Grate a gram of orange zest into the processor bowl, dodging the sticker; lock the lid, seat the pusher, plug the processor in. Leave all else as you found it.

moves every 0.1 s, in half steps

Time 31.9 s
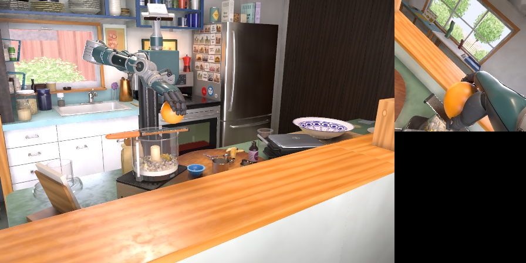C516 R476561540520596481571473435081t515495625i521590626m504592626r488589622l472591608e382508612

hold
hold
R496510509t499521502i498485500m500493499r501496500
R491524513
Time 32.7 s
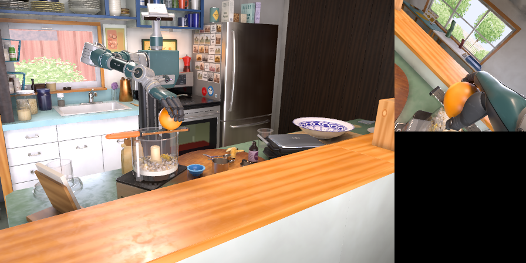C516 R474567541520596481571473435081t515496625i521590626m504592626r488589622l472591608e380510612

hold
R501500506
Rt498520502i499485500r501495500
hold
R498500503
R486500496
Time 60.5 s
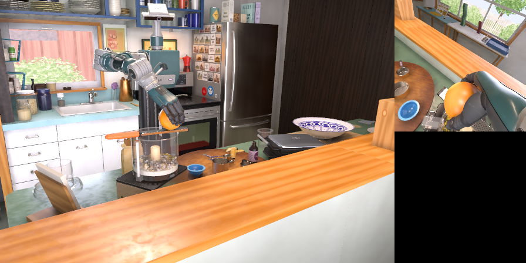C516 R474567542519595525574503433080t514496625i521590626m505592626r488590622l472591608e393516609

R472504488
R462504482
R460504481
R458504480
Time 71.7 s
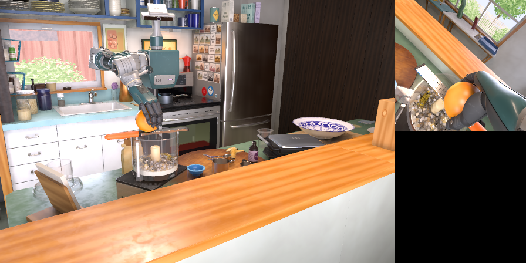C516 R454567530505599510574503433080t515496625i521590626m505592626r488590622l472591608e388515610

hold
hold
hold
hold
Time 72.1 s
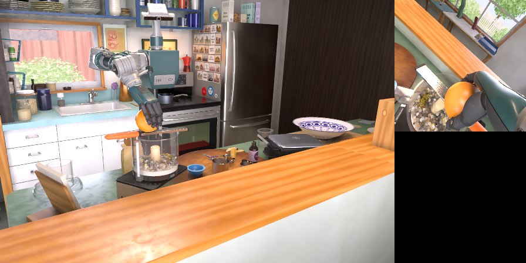C516 R454567530505599510574503433080t515496625i521590626m505592626r488590622l472591608e388515610

hold
hold
hold
hold
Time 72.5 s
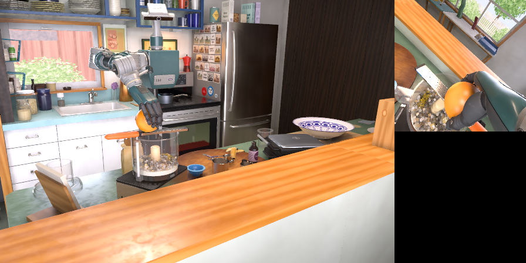C516 R454567530505599510574503433080t515496625i521590626m505592626r488590622l472591608e388515610

hold
R503498509487500508500t500520502i498486500
R512494515475500517500e483472508
R525492524469498518500e491462506
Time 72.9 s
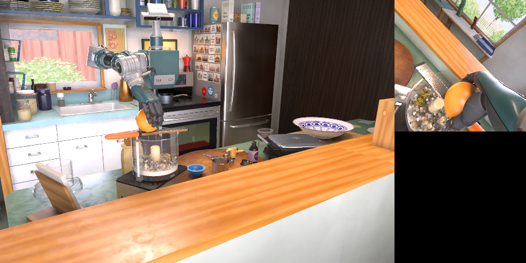C516 R455567530498600501574502432080t515496625i521590626m505592626r488590622l472591608e386512611

R539492531469498518500
R546494535471498519500
R544500534471498519500e519480501
R544502532471498519500e521494497
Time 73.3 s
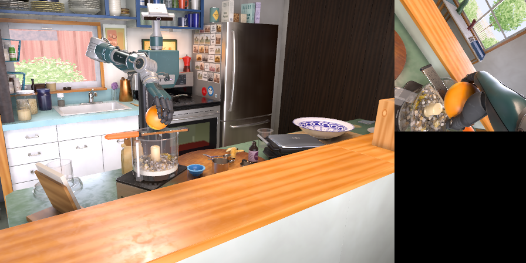C516 R463566535485596478575497434080t515496625i521590626m504592626r488590622l472591608e387505612

R541502529470498521500
R541504529470498521500e533502493
R541504529472498517500e532512492
R529508522482498509500e526512493
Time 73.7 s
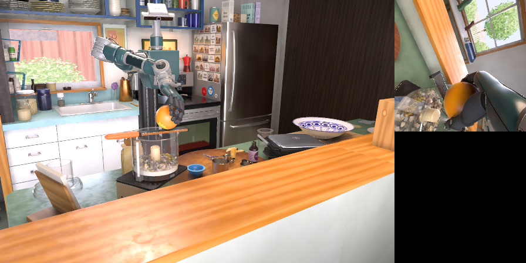C516 R471567539473588460576494435080t515496625i521590626m504592626r488590622l472591608e393505611

R512510511
R489506498
R472504488
R462504482
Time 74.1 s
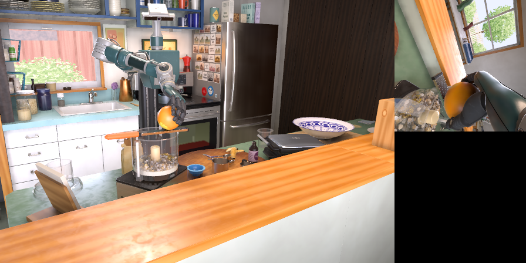C516 R471568540472585455577492436080t515496625i521590626m504592626r488590622l472591608e393506610

R458504480
R458504480
R457504478
R457504478
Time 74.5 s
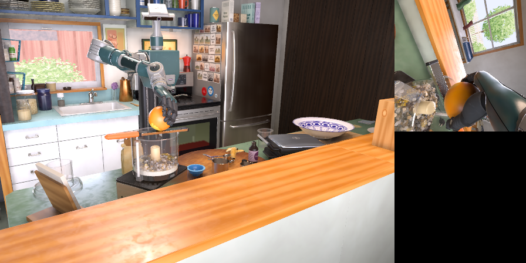C516 R463568535472585455577492436080t515496625i521590626m504592626r488590622l472591608e387507611

R457504478e481502504
R458504480e483502503
R460502481e483504503
R479498491
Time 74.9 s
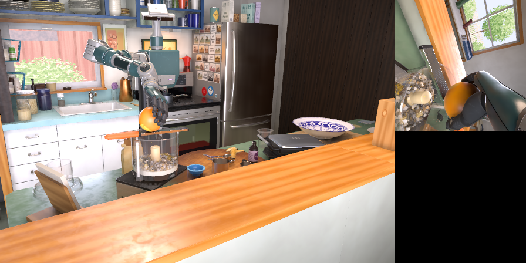C516 R455567530472585455577492436080t515496625i521590626m504592626r488590622l472591608e383507612

R504492508
R542490528
R571490545
R584496554e554490491
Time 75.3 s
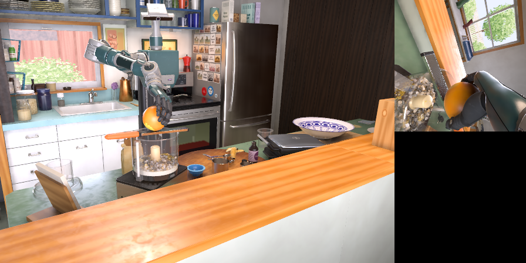C516 R459567533471585456576492436080t515496625i521590626m504592626r488590622l472591608e387506611

R580502553
R552506534
R517510514t498520502i499486500m500493500
R488504497
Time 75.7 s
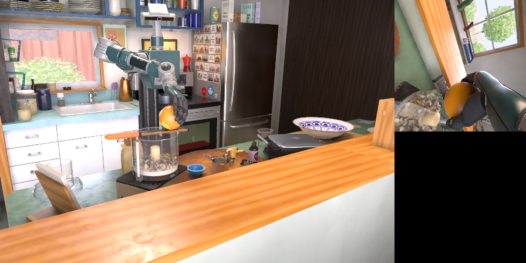C516 R474568541471584455577492436080t515496625i521590626m504592626r488590622l472591608e395505610

R470504487
R462504482
R460504481
R458504480
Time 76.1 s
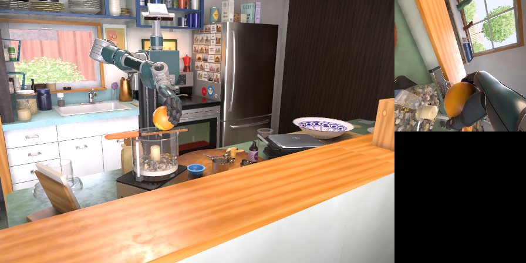C516 R468568538472585455577492436080t515496625i521590626m504593626r488590622l472591608e390506611

R457504478e482502502
R457504478
R457504478
R458504480
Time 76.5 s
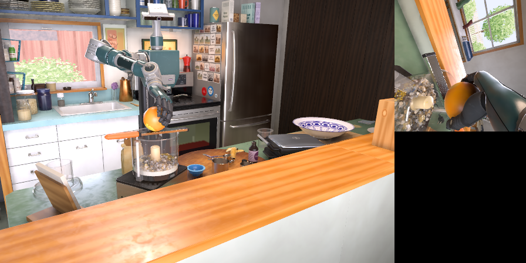C516 R459568532472585455577492436080t514496625i521590626m504593626r488590622l472591608e385507612

R460504481
R474504488
R488504497
hold
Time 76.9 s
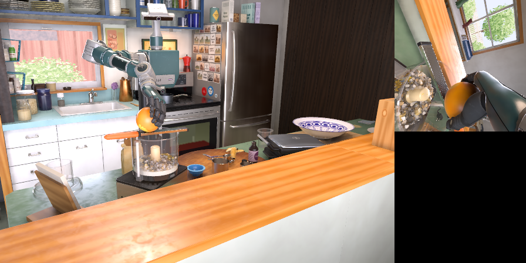C516 R454567529472585455577492436080t514496625i521590626m504593626r488590622l472591608e382507612

hold
hold
hold
hold
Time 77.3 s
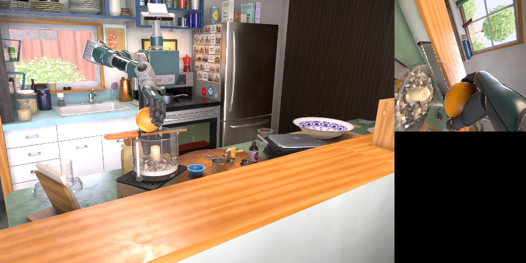C516 R454567529472585455577492436080t514496625i521590626m504593626r488590622l472591608e382507612

hold
hold
hold
hold
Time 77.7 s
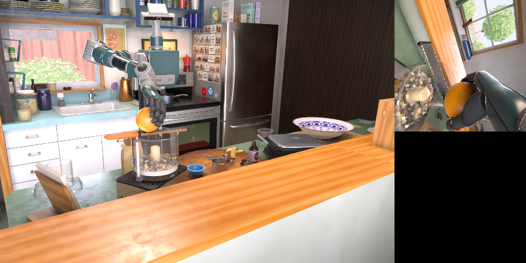C516 R454567529472585455577492436080t514496625i521590626m504593626r488590622l472591608e382507612

hold
hold
hold
hold
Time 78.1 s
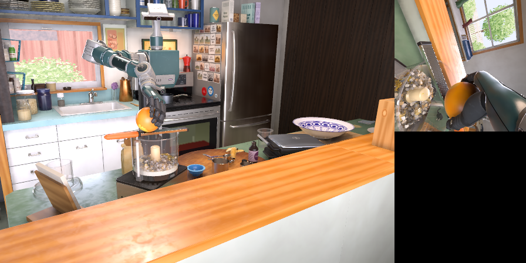C516 R454567529472585455577492436080t514496625i521590626m504593626r488590622l472591608e382507612

hold
hold
hold
hold
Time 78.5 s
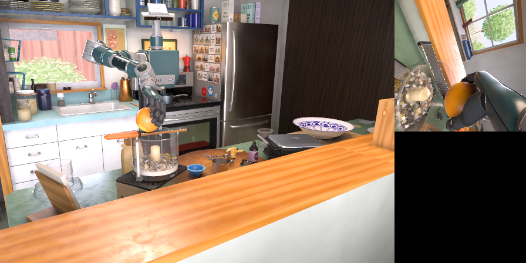C516 R454567529472585455577492436080t514496625i521590626m504593626r488590622l472591608e382507612

hold
hold
hold
hold
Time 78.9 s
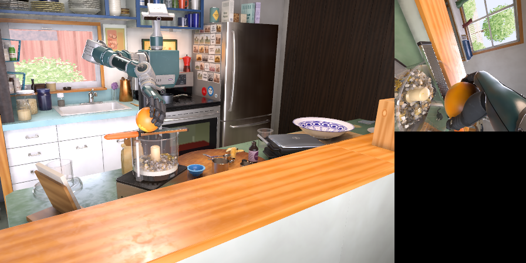C516 R454567529472585455577492436080t514496625i521590626m504593626r488590622l472591608e382507612

hold
hold
hold
hold
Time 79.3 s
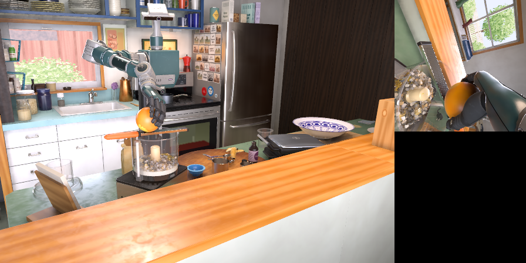C516 R454567529472585455577492436080t514496625i521590626m504593626r488590622l472591608e382507612

hold
hold
R503498507497498498500
R513492513493496496500
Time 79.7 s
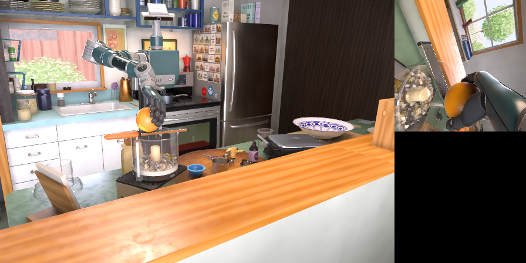C516 R454567529472584454577491437080t514496625i521590626m504592626r488590622l472591608e382508612

R541490529493494493500e506498499
R570490547493492493500e523498494
R585494556493492493500e533502491
R580502553493494493500e535506490
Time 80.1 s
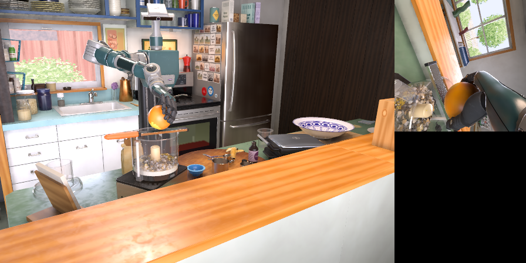C516 R466567537479583449579484441080t515496625i521590626m504592626r488590622l472591608e385508612

R552508534
R517512514
R483506493
R463504483
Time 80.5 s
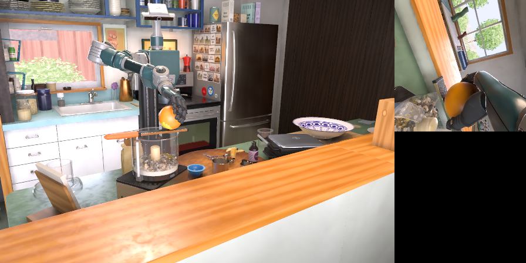C516 R473568541482583447580481443080t514496625i521590626m504592626r488590622l472591608e388509611

R452504475
R448502473500500500500
R447502472
R448504473t501520503e477502506
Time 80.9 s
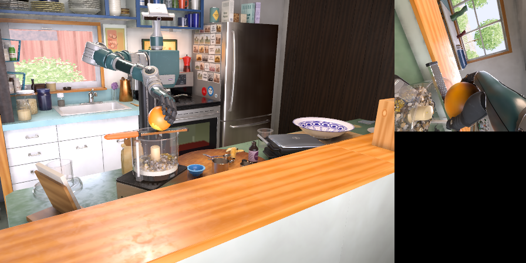C516 R463568534482583446580480443080t514496625i521590626m504592626r488590622l472591608e381510612

R447504475e479500506
R451504477e478500507
R467504485
hold
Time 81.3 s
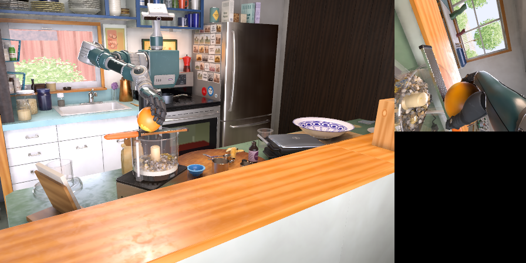C516 R454567530483583446580480443081t515496625i521590626m504593626r488590622l472591608e376509614

hold
hold
hold
hold
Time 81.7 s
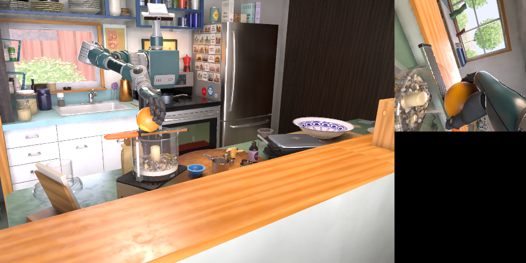C516 R454567529482583446580480443081t515496625i521590626m504593626r488590622l472591608e376509614

hold
hold
hold
hold
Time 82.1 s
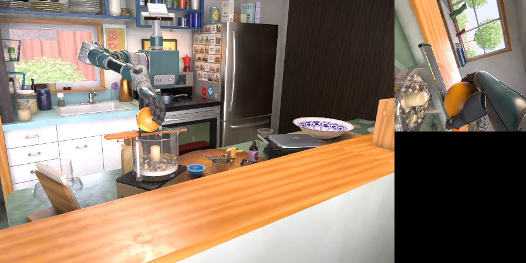C516 R454567529482583446580480443081t515496625i521590626m504593626r488590622l472591608e376509614

Rt499520502
hold
hold
hold
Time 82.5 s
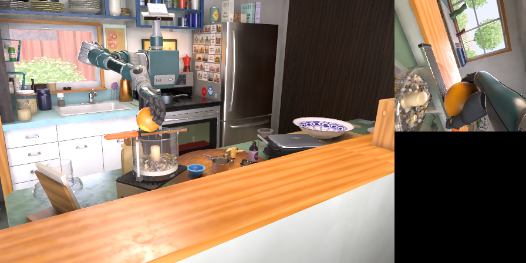C516 R454567529482583446580480443080t515497625i521590626m504593626r488590622l472591608e376509614

hold
hold
hold
hold
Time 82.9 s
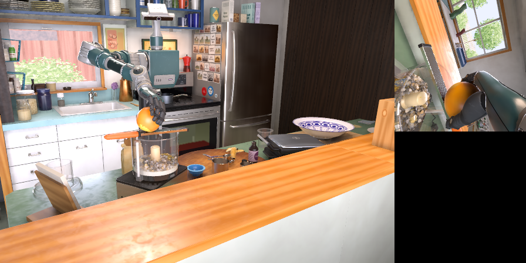C516 R454567529482583446580480443080t515497625i521590626m504593626r488590622l472591608e376509614

hold
hold
hold
hold
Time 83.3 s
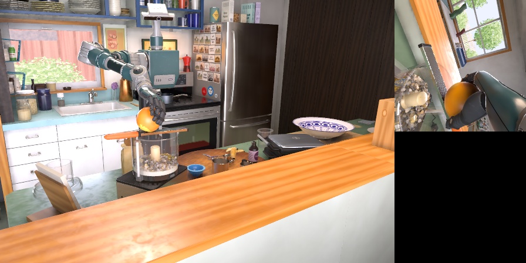C516 R454567529482583446580480443080t515497625i521590626m504593626r488590622l472591608e376509614

Rt498520502
hold
hold
hold
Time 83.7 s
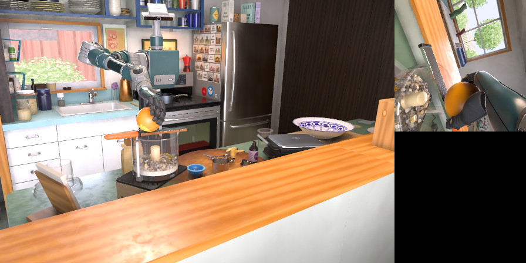C516 R454567529482583446580480443080t515497625i521590626m504593626r488590622l472591608e376509614

hold
hold
hold
hold
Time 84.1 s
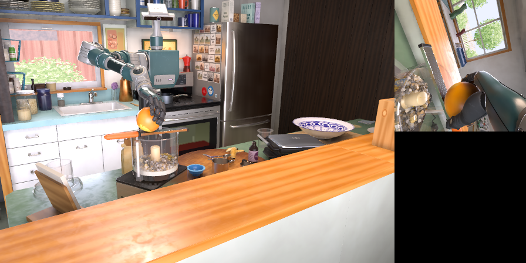C516 R454567529482583446580480443080t515497625i521590626m504593626r488590622l472591608e376509614

hold
hold
hold
hold
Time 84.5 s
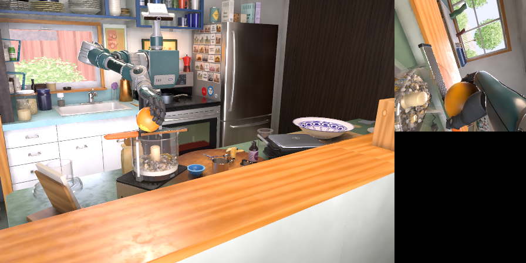C516 R454567529482583446580480443080t515497625i521590626m504593626r488590622l472591608e376509614

hold
hold
hold
hold
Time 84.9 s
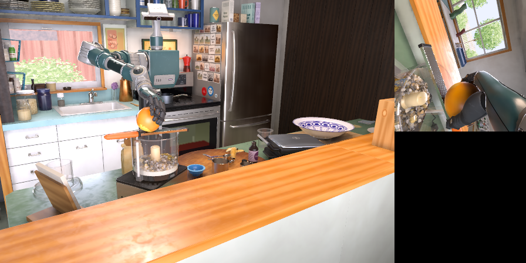C516 R454567529482583446580480443080t515497625i521590626m504593626r488590622l472591608e376509614

hold
hold
hold
hold
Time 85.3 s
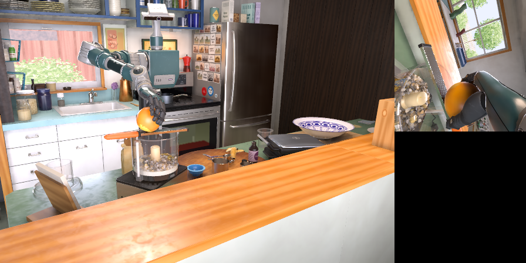C516 R454567529482583446580480443080t515497625i521590626m504593626r488590622l472591608e376509614

hold
hold
hold
hold
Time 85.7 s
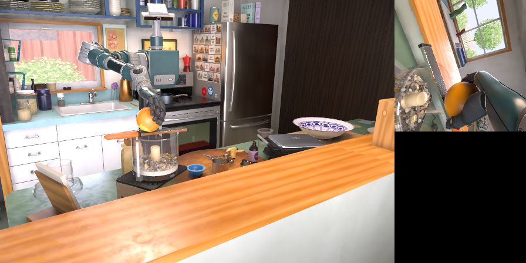C516 R454567529482583446580480443080t515497625i521590626m504593626r488590622l472591608e376509614

hold
hold
hold
hold
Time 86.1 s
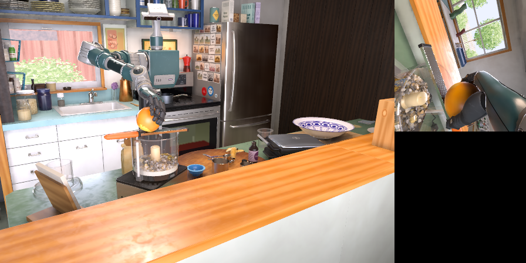C516 R454567529482583446580480443080t515497625i521590626m504593626r488590622l472591608e376509614

hold
hold
hold
hold
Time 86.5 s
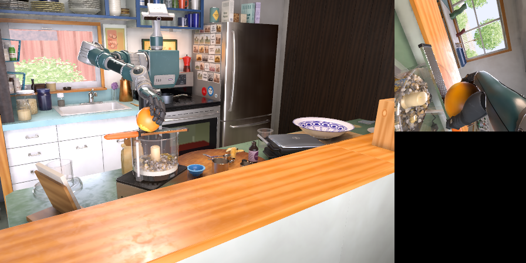C516 R454567529482583446580480443080t515497625i521590626m504593626r488590622l472591608e376509614

hold
hold
hold
hold
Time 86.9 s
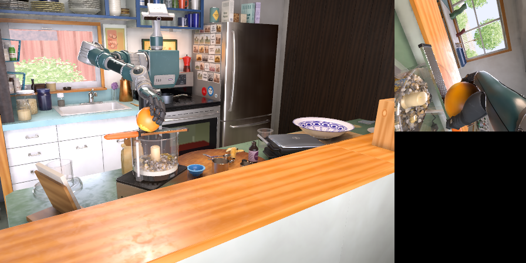C516 R454567529482583446580480443080t515497625i521590626m504593626r488590622l472591608e376509614

hold
hold
hold
hold
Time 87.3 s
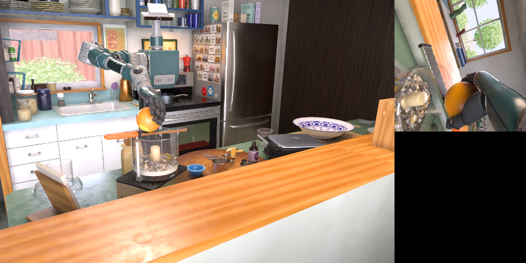C516 R454567529482583446580480443080t515497625i521590626m504593626r488590622l472591608e376509614

R499498504495494489500
R507492512490488479500
R525488524488486475500
R547490534486486474500
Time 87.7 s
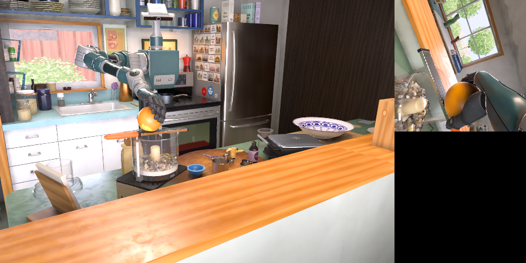C516 R456567531496581441580467450080t515497625i521590626m504593626r488590622l472591608e371514615

R558494539486486474500
R558498536488484475500
R556500535487484477500
R548504532487486477500
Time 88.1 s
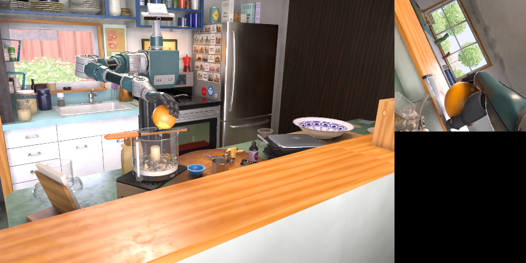C516 R468566537516574435578450462080t515497625i521590626m504593626r488590622l472591608e370526615

R532508524491492484500
R512508511
R488502497
R467502485e483496508
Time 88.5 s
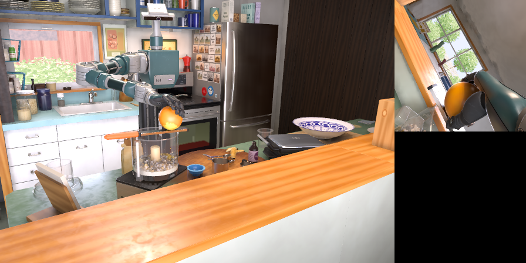C516 R473568539526569432574441468080t515497625i521590626m504593626r488590622l472591608e369532616

R452502475e479496510
R448502473e479496510
R451502472
R453502473
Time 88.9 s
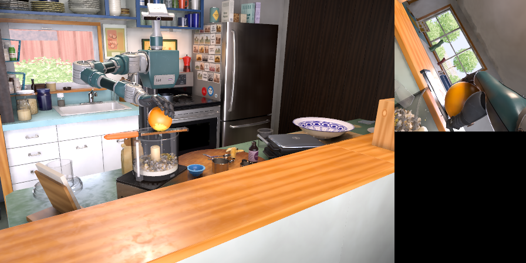C516 R463567534526569432574441468080t515497625i521590626m504593626r488591622l472591608e365531618

R451502472
R453500473
R474494488
R504490505
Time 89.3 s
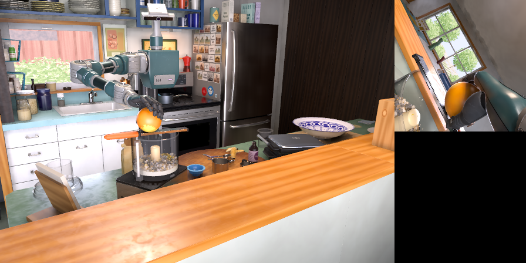C516 R455567529526569432575441468080t515497625i521590626m504593626r488591622l472591608e361530620

R545488530
R576490548
R588494556
R581500551e539502481
